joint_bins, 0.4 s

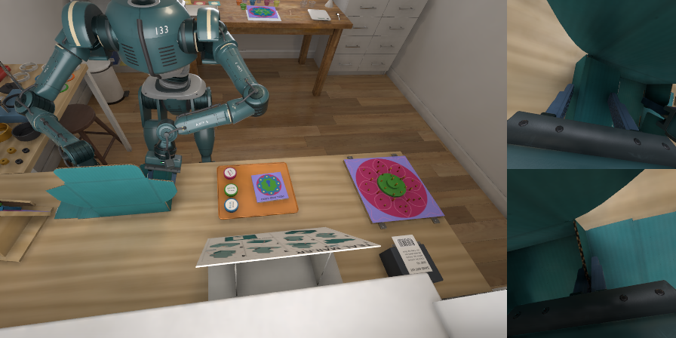R joints 51 35 -65 92 48 -80 48, 522 -172 17, 28 1 -96, 5 -100 0, 2. L joints 74 30 -94 104 49 -63 89, 503 38 76, 45 -23 -86, 4 -96 28, 60. Torso joints 363. Base. Camera 943 295 774, -59 8 -80, 6 100 6

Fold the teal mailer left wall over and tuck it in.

128 128 128 128 128 128 128 0 133 97 114 110 118 87 131 139 128 128 128 128
